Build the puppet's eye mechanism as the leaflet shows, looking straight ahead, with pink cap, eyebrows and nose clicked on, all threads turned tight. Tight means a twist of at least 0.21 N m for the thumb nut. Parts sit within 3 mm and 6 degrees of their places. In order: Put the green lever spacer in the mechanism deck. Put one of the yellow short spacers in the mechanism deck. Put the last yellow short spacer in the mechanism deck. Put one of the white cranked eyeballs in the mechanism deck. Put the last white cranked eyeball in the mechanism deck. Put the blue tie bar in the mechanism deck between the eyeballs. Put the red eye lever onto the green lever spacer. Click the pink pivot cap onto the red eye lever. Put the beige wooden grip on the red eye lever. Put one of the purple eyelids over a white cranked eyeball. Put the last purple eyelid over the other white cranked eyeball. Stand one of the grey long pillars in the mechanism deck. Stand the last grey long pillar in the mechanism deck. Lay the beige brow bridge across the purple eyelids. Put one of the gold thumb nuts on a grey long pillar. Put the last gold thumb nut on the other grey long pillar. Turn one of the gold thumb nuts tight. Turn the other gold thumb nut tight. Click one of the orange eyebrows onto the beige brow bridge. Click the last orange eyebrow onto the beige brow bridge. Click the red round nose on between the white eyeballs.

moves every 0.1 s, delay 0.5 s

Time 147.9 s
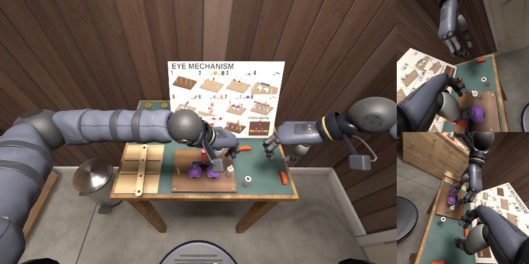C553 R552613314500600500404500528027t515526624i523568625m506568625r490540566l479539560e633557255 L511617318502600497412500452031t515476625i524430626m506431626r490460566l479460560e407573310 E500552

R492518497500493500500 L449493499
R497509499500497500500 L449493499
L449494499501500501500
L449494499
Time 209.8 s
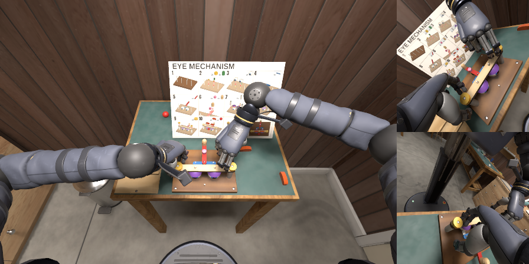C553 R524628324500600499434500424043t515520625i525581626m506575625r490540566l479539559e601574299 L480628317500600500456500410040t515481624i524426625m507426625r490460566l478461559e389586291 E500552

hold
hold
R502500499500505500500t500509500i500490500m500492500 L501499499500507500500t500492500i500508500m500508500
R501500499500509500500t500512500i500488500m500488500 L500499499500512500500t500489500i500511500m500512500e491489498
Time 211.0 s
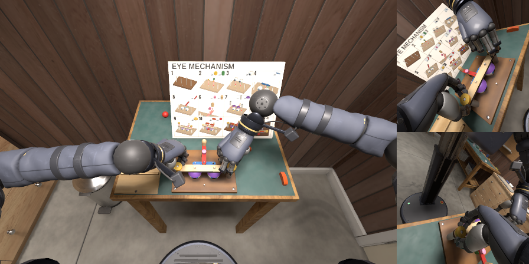C553 R525628317500600500428500430024t515526625i524564626m506566626r490540566l478539559e605573295 L480628317500600500446499416025t515473624i524433626m507432626r490460566l478461559e386583290 E500552

R499499500501516500500t505537483i497479492m498482492r500500497l500500498 L500500500500516500500t506455474i496526489m499525488l501500498
R499499501500517500500t506532487i499482494m498484494r500500497l500500498 L500500500500516500500t504459477i496524490m499522489r500500497l500500498
R499499501500517501500t506528489i499484495m501487495l500500498 L501500499500517499500t503464482i493520492m498520491l500500498
R499499501500516501500t506525491i498486496m500488496r500501498l500501498 L499500500500516499500t502469487i498518494m501516493r500499497l500500498
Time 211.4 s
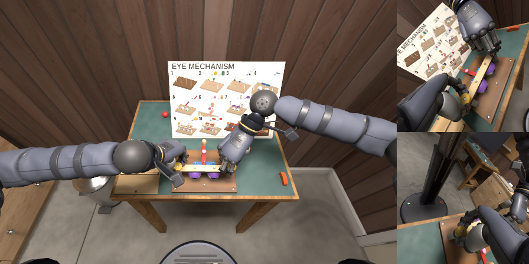C553 R525628317500600499426500433020t515529624i523564626m507566625r490540562l479540556e606573294 L480628317499600499442499418020t516470624i524435625m506435625r490460563l479461557e385582290 E500552

R499499501500510500500t507521493i498488496m500489496l500501498 L500500501500510500500t500473489i496516495m504513495l500499498
Rt507519494i498489496r499501499 L501500499t497475490i497516495m500512495r500499498
R499500501501501500500t507519494i498490496m500490496r499501499l500501499 Lt496477492i497515495m500511496r500499498l500499499
Rt507520494m499489496 Lr500499499l500499499
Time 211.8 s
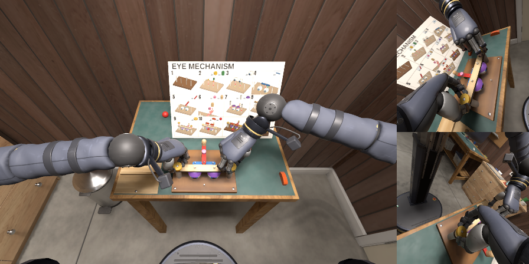C553 R525628317500600500412500453021t512529624i524563626m506566625r491540559l479540553e610573290 L480628317500600500424500434018t517470624i525436625m502437625r490460559l479461554e382578289 E500552

Rt508527491i497487496m499487495r500501499 Lt497472489i497517494m501513494r500499499
R499499501500502500500t509536484i496482493m499482492r500502499 L500500499499501500500t497468486i497519493m501515493r500498499l500499499
R499499501500508500500t509538483i496481493m499481491 L500500499499507500500t498466485i496520493m500516493
R500499501500513500500t509537484m499482492 L500500499500513500500t499465484i496520492m500517492
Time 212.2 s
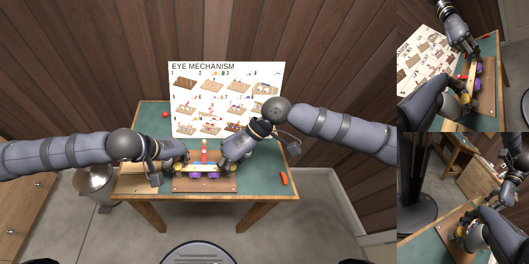C553 R525628316500600500408500460021t513528624i525563625m507566625r490541557l478541551e612573288 L480628318500600500419500441020t519471624i525435626m505436625r490459557l478459552e381577289 E500552

R500499500500516500500t509536484 L500500499500516500500
R500499501501517500500t510534485i496482493m499483492 L500500499500517500500e498488504
R500499501501517500500t510532487i496484494m499484493 L500500499500517500500
R500499501500516500500t511529489i497485495m499485494e507495493 L500500498499516500500t498465485
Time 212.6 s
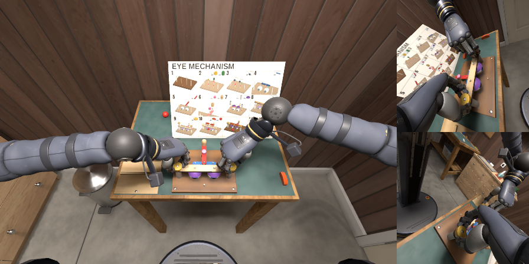C553 R525628316500600500407500462021t513529624i525563625m507565625r490542556l478542551e612573288 L480628318500600499418499442020t517471624i525435625m506436625r490457556l478458551e381576289 E500552

R500499503500511500500t505527490i497487496 L500500498499511500500t497466485i496520493m500516493
Rt504526490
Rt497521492i498490496 Lt495468486i496519493m500515494
Rt495518493 Lt495469487
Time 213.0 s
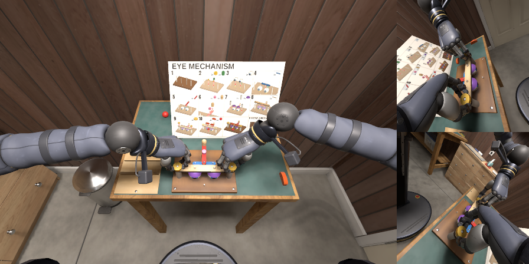C553 R525628316500600500401500484020t514529624i524562625m507566625r490543556l478542551e615573284 L480628318500600500407500462020t518471624i525435625m506436625r490457556l478458551e380573290 E500552

R501499505501502500500t494516494i499491496m499486494 L500500498499502500500t494471488i495518494m500514494
R501499505501508500500t493516494i498492497 L500500498499508500500t494472488m500513494
R501499505501514500500t493518493 L500500498500514500500t493473489i497517494
R501499505501517500500t494522492i498491497m499484494 L501500498500517500500t493472488i497519493m500514494
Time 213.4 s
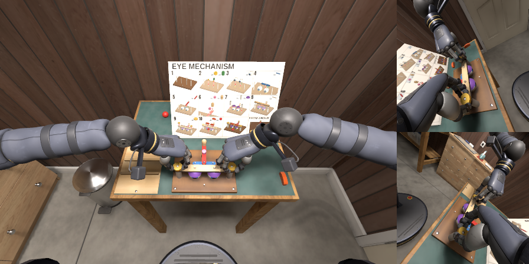C553 R525629316500600499400500495014t524534623i523560625m507566625r490543556l478542551e617572283 L480628318500600500404500473020t519470624i526435626m506436625r490457556l478458551e381571291 E500552

R501499505501516500500t495524490i498490496m499483492 L501500498499518500500t494469486i497521492m500516493
R501499506501510500500t497526490m498482492 L500500498499518500500t494468486
Rt497525490i498492497 L500500500500517500500t494466484m501518491
Rt497524490i498494498 L500500503500511500500t496465484i497517494m501520491
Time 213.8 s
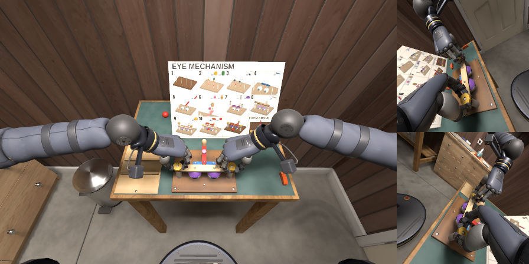C553 R524629316500600499400500502015t522532623i524559625m507566625r490543556l478542551e618572282 L480628318500600500402500480020t518470624i524434626m505436625r490457556l478458551e381570291 E500552

Lt495466484i497516494
Rt495520492i499495498 Lt494466484
Rt493517493 Lt495467485i498513495m497519492
R500501503500500500500t492515494i500497499 L501501503500500500500t496470487i499509497m497519492
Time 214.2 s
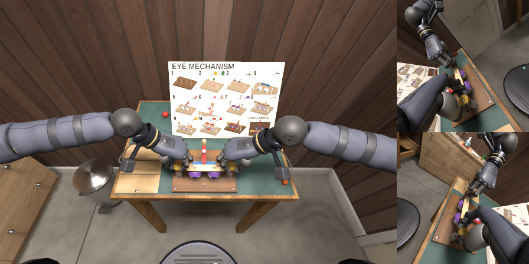C553 R524629316499600499402500519014t519533624i523557624m506567625r490543556l478542551e620572280 L480628318500600500400500507019t517470624i524438625m505434626r490457556l478458551e383570295 E500552

hold
hold
Rt492515494i499496498m501485493 Li499506498m499520491
R501501502500500500500 L501501502500500500500
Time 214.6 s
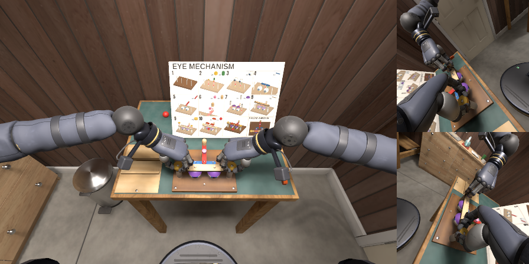C553 R524629316499600499402500519010t521536622i523556624m505566625r490543556l478542551e620572280 L480628317501600499401501511017t515470623i523442624m509434626r490457556l478458551e384570295 E500552

hold
Rt492515494i500499500
hold
Rt494514494m498486494 Lt499471488i499504498m498519491
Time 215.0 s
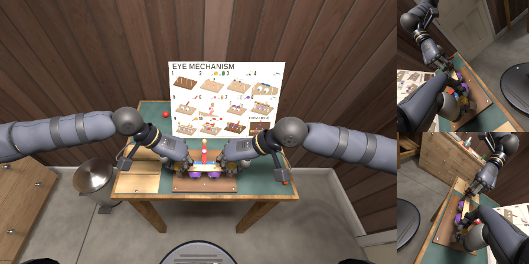C553 R524629315499600499402499519008t519536623i523553623m505565625r490543556l478542551e620572280 L480628316501600499401501511016t514470623i523443623m507434626r490457556l478458551e383570295 E500552

Rt496507498m499493498 Lt499485495i500502499m499510496
Rt501500500m501500500 Lt500501500i500499500m501500500
Rt500499500i500502500m501501500 Lt500502500i500498500m501499500
R501501503t500498500i500503500m500503500 Lt500502500i500497500m500497500
Rt498497500i500504500m500503500 Lt499502500i500496501m500496500
Rt497489501i501514502m500509500r500499502l500499502 Lt500507500i500488501m500492500r500502502l500501502
Rt496483501i501523503m499509500r500497504l500499503 L500500501t500511500i500482501m499493499r500501504l500501503
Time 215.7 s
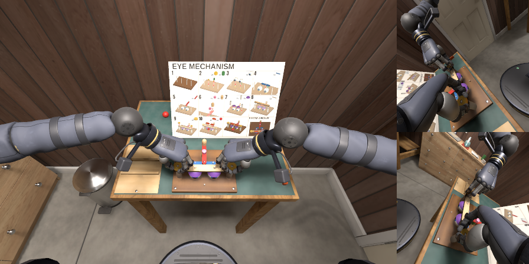C553 R524629314499600498402499520007t518535623i522551622m507565625r490543556l478542551e620572279 L480628316501600499401501511016t513470623i523444623m507434626r490457556l478458551e383570294 E500552

Rt495483500i501523502m499505500r500498506l501497504 Lt501509500i500486501r500502507l501502506
Rt498492500i500511501m499502500r500499503l501499505 Lt501503501i500494501l501501504
Rt499499500i500501500r500500502l500500503 Lr500500504
Rt500502501i500498501r500500502l500500503 Lr500500502l500500502
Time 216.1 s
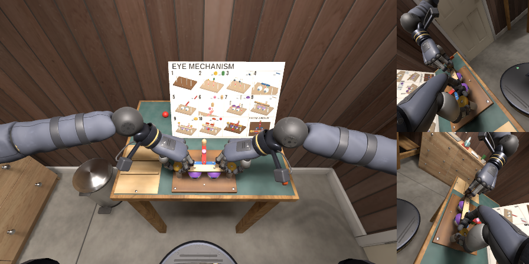C553 R524629314499600499402499520013t519533623i522554622m507568625r490543556l478542551e620572279 L480628316501600499401501511023t514474624i523440624m508430626r490457556l478458551e383570294 E500552

Lm500501500r500500502
Rr500500502 Ll500500502
Rr500500502l501500501 Li501500500r500500502
Rr500500502 Lr500501501
